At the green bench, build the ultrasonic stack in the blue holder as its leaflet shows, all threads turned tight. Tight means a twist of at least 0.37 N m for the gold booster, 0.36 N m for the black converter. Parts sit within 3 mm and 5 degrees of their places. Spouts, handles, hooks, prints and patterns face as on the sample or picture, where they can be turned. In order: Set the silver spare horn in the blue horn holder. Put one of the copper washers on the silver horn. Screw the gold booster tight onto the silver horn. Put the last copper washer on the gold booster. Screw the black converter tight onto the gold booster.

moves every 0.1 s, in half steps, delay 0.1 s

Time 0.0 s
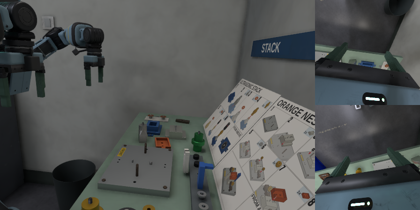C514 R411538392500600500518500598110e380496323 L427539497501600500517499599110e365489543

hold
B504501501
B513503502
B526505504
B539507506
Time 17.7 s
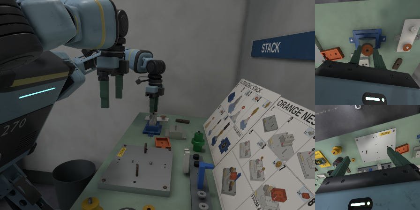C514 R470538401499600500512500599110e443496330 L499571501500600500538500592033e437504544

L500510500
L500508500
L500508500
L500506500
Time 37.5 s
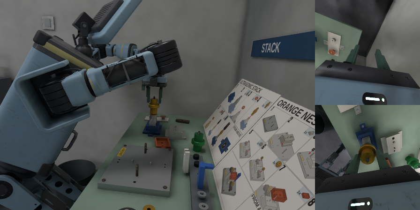C514 R499561500500600500600500491047e507504423 L479559586500600500496500600047e404501601

R499500501500400500500
R500502500500398500500e503508500
R500500500500398500500
R500500500500398500500
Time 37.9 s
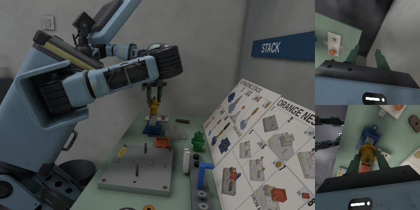C514 R499561500500600500577500564047e508507423 L479559586500600500496500600047e404501601

R500500500500398500500
R501500501500398500500
R500500500499398499500e503512500
R500500500499398499500
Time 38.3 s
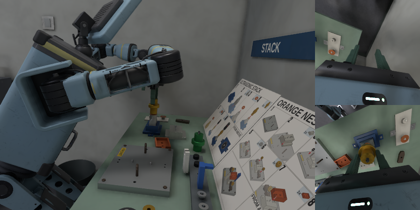C514 R499561500500600500510500599047e509511424 L479559586500600500496500600047e404501602

R500500500500398500500
R500500500500398500500
R500500500500406500500e501506501
R500500500500442500500
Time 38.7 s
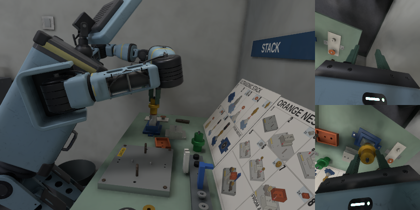C514 R499561500500600500437500578047e510515424 L479559586500600500496500600047e404501601

R500500500500480500500
hold
R500500500500500500486
hold
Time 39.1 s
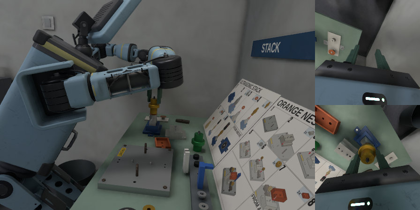C514 R499561500500600500419500559047e510515424 L479560586500600500496500600047e404501602

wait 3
R500500500500500500497
hold
hold
R500500500500546500500
R500500500500592500500
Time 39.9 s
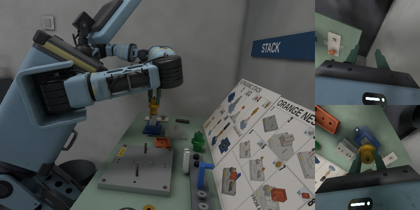C514 R499561500500600500419500559036e510515424 L479559586500600500496500600047e404501601

R500500500500608500500
R500500500500608500500
R500500500500608500500e494478497
R500500500500610500500
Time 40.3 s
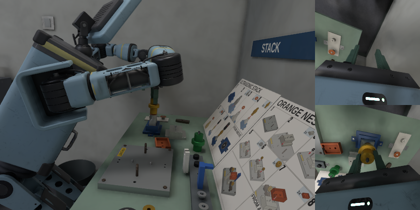C514 R499561500500600500481500598036e510512424 L479559586500600500496500600047e404501601

R500500500500610500500
R500500500501608501500
R500502500501608501500e494480497
R500502500500608500500
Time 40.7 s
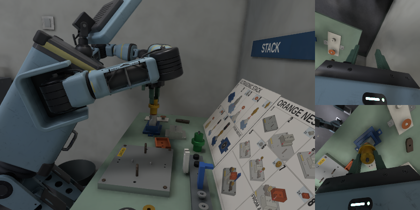C514 R499561500500600500560500580036e508508424 L479559586500600500496500600047e404501601

R500502500500608500500
R500502500500610500500
R500502500500610500500e489472500
R500502500500608500500
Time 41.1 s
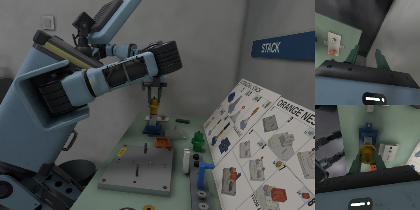C514 R499561500500600500600500510036e507504423 L479559586500600500496500600047e404501601

R500502500500608500500
R500502500500608500500
R500502500500608500500
R500502500500608500500e483468503
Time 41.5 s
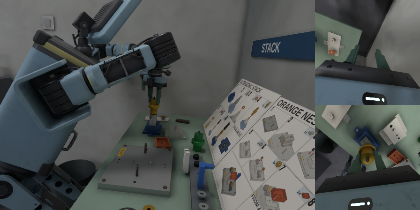C514 R499561500500600500575500434036e504498424 L479559586500600500496500600047e404501602

R500502500500608500500
R500502500500608500500
R500502500500608500500
R500502500500608500500
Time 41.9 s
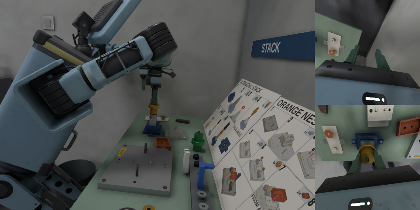C514 R499561500500600500512500401036e501492424 L479559586500600500496500600047e404501602

R500502500500608500500
R500502500500604500500e472466509
R500502500500574500500
R500502500499542499511
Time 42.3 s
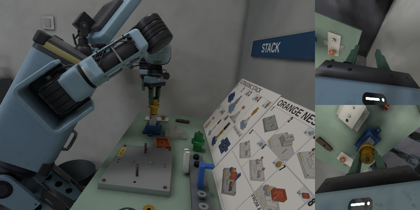C514 R499561500500600500429500430036e496485426 L479560586500600500496500600047e404501602

R501502499500518500500
hold
R500500500
hold
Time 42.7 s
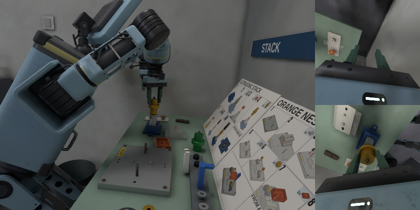C514 R499561500500600500416500445047e494483426 L479559586500600500496500600047e404501601

hold
hold
R500500500500456500500e524528492
R500500500500414500500
R501500499500400500500
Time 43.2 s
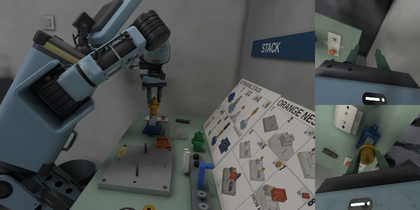C514 R499561500500600500425500434047e496486426 L479559586500600500496500600047e404501601

R500498500500398500500
R500500500500398500500
R500500500501398499500
R500500500501398499500
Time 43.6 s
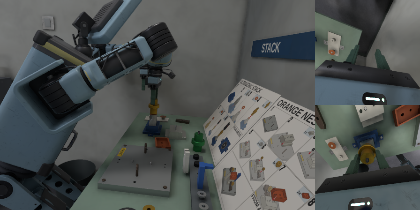C514 R499561500499600500492500400047e502493424 L479559586500600500496500600047e404501602

R500500500499398499500
R500500500499398499500
R499500501500398500500
R500500500500398500500e508520500
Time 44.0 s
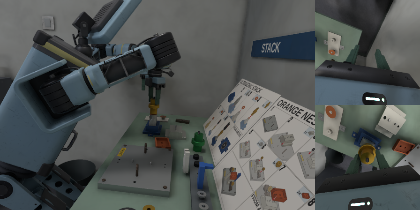C514 R499561500500600500564500424047e505499423 L479559586500600500496500600047e404501601

R500500500500400500500
R500500500500398500500
R500500500500398500500
R500500500499398499500
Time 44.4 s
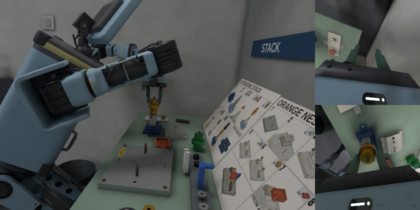C514 R499561500500600500600500491047e507504423 L479559586500600500496500600047e404501601

R500500500499398499500e506516500
R500502500500398500500e501504501
R500502500500398500500
R500500500500398500500
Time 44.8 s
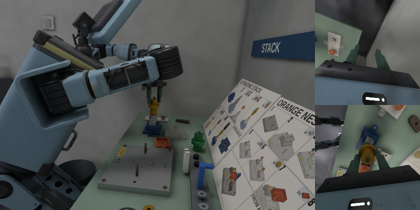C514 R499561500500600500577500564047e508508423 L479559586500600500496500600047e404501601

R500500500500398500500e503512506
R500500500499398499500
R500500500499398499500
R500500500499398501500
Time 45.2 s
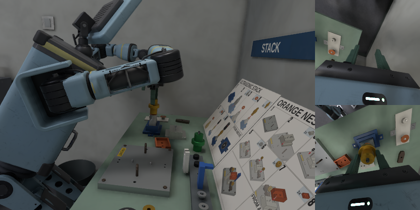C514 R499561500500600500510500599047e509511423 L479559586500600500496500600047e404501601

R501500501499398501500
R501500501500398500500
R500500500501406499500e501506501
R499500499500440500500
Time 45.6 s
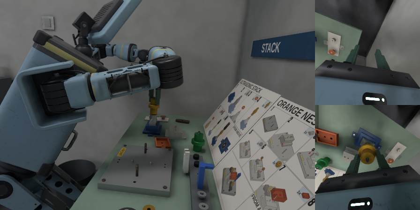C514 R499561500500600500437500578047e510515424 L479559586500600500496500600047e404501601

hold
hold
R500500500500500500486
hold
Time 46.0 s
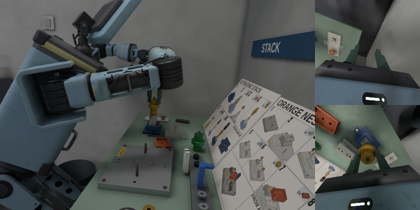C514 R499561500500600500419500559047e510515424 L479559586500600500496500600047e404501602

hold
hold
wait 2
R500500500500546500500
R500500500500592500500
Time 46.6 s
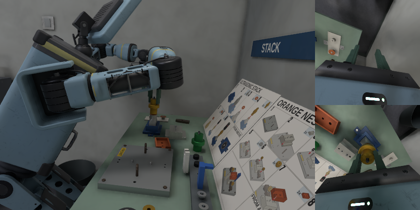C514 R499561500500600500419500559035e510515424 L479559586500600500496500600047e404501601

R500500500500608500500
R500500500500608500500e496482499
R500500500500610500500
R500500500500610500500
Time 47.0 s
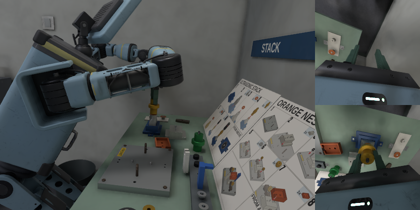C514 R499561500500600500481500598035e510513424 L479560586500600500496500600047e404501602

R500500500500608500500e494478497
R500500500500608500500
R500500500500608500500
R500500500500608500500
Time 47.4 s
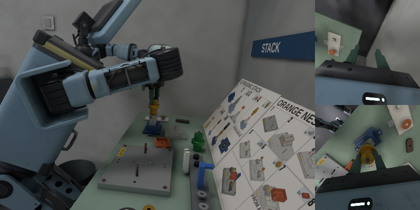C514 R499561500500600500560500580035e508508424 L479559586500600500496500600047e404501601

R500500500500608500500e491476497
R500500500500608500500
R500500500500610500500
R500500500500608500500
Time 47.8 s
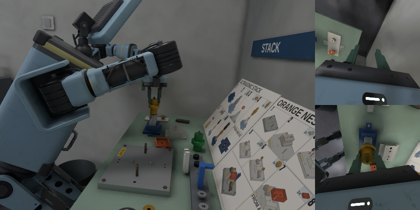C514 R499562500500600500599500510035e507504424 L479560586500600500496500600047e404501602

R500500500500608500500e487470499
R499502499501608499500
R499502499501608499500
R500502500500608500500
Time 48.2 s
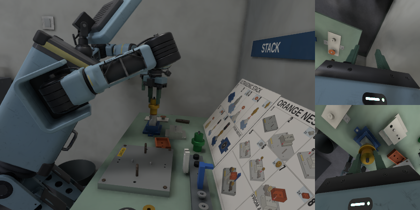C514 R499562500500600500581500442035e504498423 L479559586500600500496500600047e404501601

R500502500500608500500
R500502500500608500500e482470505
R500502500500608500500
R500502500500610500500
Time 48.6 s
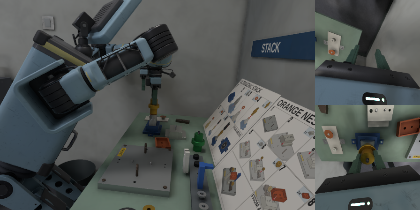C514 R499561500500600500502500400035e501492424 L479560586500600500496500600047e404501602

R500502500500608500500
R500502500500602500500
R500502500500574500500e479474508
R500502500500542500512
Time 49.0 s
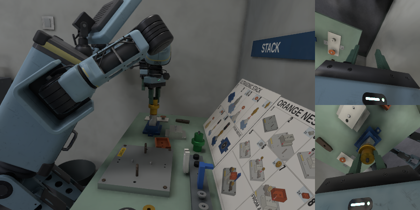C514 R499561500500600500429500430035e497486426 L479559586500600500496500600047e404501601

R500502500500518500500
hold
hold
hold
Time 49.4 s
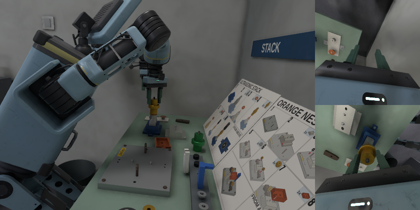C514 R499562500500600500417500445047e495484426 L479559586500600500496500600047e404501601

hold
R500500500500456500500
R500500500500414500500
R500500500500400500500
R500500500500398500500
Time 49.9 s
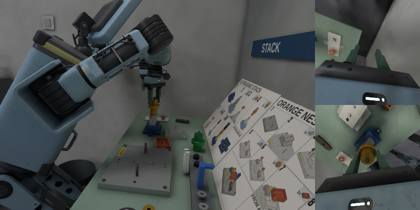C514 R499562500500600500446500416047e497487425 L479559586500600500496500600047e404501601

R500500500500398500500
R500500500500398500500
R500500500500398500500e514524497
R500500500500398500500
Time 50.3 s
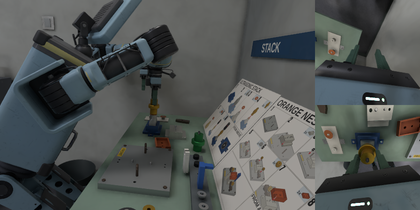C514 R499562500500600500521500402047e502494424 L479559586500600500496500600047e404501601

R500500500501398499500
R500500500500398500500
R500500500500398500500e508518500
R500500500500398500500
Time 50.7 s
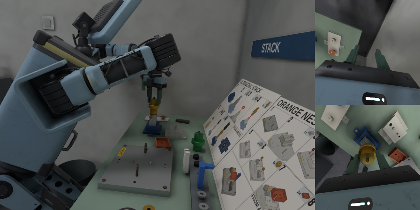C514 R499562500500600500584500446047e505500423 L479559586500600500496500600047e404501602

R500500500500398500500
R500500500500398500500
R500502500500398500500
R500500500499398499500
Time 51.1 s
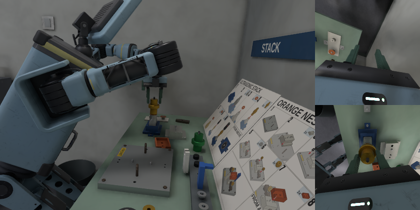C514 R499562500500600500598500520047e507504423 L479559586500600500496500600047e404501601

R500500500500398500500e504514504
R500500500500398500500
R500500500500398500500
R500500500500398500500
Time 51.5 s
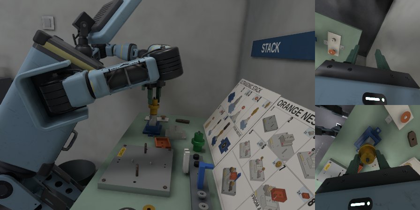C514 R499562500500600500555500583047e508508423 L479559586500600500496500600047e404501601

R501500501500398500500
R500500500499398499500e503514503
R500500500499398499500
R500500500500398500500
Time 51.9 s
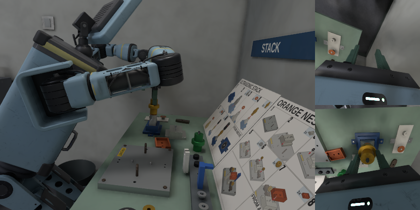C514 R499562500500600500481500598047e510513424 L479560586500600500496500600047e404501602

R500500500500398500500e503512500
R500500500500406500500
R500500500500442500500
hold
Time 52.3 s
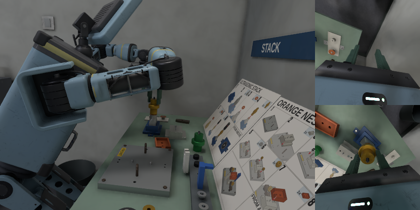C514 R499562500500600500421500562047e510516424 L479559586500600500496500600047e404502601

hold
R500500500500500500485
hold
hold
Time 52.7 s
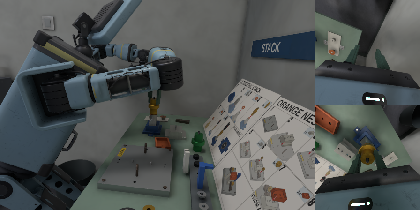C514 R499562500500600500419500559035e510516424 L479559586500600500496500600047e404502601

hold
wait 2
R500500500500546500500
R500500500500592500500
R500500500500608500500e496480499
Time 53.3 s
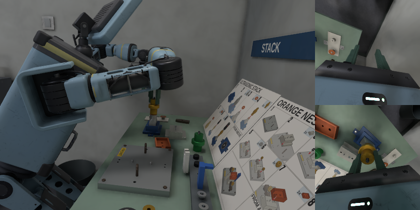C514 R499562500500600500435500576035e510516424 L479559586500600500496500600047e404502601

R500500500500608500500
R500500500501608501500
R500500500501608501500
R500500500500608500500e494478497
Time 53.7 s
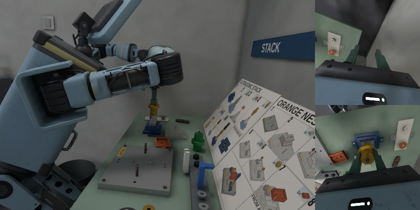C514 R499562500500600500512500599035e510512424 L479560586500600500496500600047e404501601

R500500500500608500500
R500500500501610501500
R500500500503610500500
R500500500501608499500e491474497
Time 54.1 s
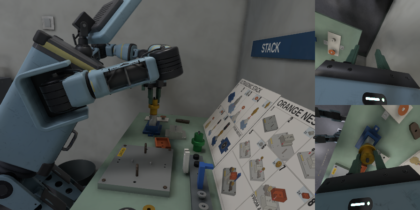C514 R499562500500600500582500558035e508508424 L479559586500600500496500600047e404501602

R500500500500608500500
R500502500500608500500
R500500500501608499500
R500500500501608499500e489472497
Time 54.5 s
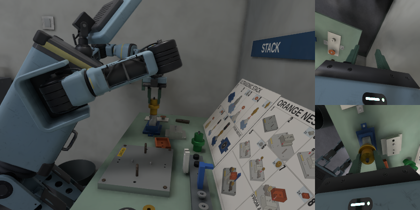C514 R499562500500600500598500479035e507503423 L479559586500600500496500600047e404501602

R500502500500608500500
R500502500500608500500
R500502500500608500500
R500502500500608500500e483468503
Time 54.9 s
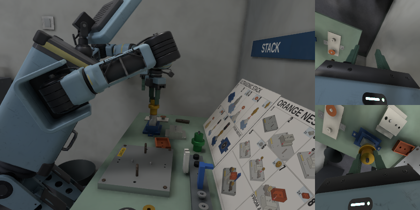C514 R499562500500600500551500414035e504498424 L479559586500600500496500600047e404501601

R500502500500608500500
R500502500500608500500
R500502500500608500500
R500502500500608500500
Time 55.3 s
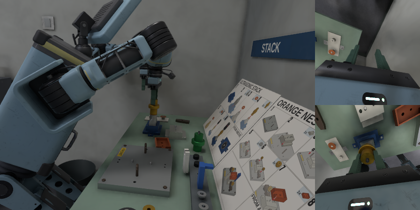C514 R499562500499600500471500404035e501492424 L479559586500600500496500600047e404501601

R500502500500604500500
R500502500499574499500
R500502500499540499512e485482505
R500502500500518500500
